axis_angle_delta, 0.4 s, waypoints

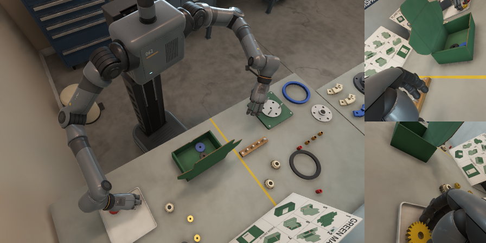R 430 -476 880, 0 1 -100, 64 77 1, 43, tips 16 12 123, 26 72 125, 6 70 125, -13 40 66. L 494 263 1014, 2 -1 -100, -56 83 -1, 75, tips 17 -1 124, 28 -93 125, 6 -93 124, -17 -93 121. Base. Camera 672 -392 1892, -34 33 -88, 67 74 2

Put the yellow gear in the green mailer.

right position: -0.1 -0.1 -0.5; rotation: 0.07 0.96 -0.26 0.3; gripper: 2.6; thumb: 0.1 2.0 -0.3; index: -0.1 -0.8 -0.2; middle: 0.0 -0.8 -0.2; ring: 0.0 0.0 -0.5
left position: 0.1 -0.1 0.0; rotation: 0.77 0.64 0.00 0.1; gripper: 7.5; thumb: 0.0 0.0 0.0; index: 0.0 0.0 0.0; middle: 0.0 0.0 0.0; ring: 0.0 0.0 0.0
base: 0.0 0.0 0.0
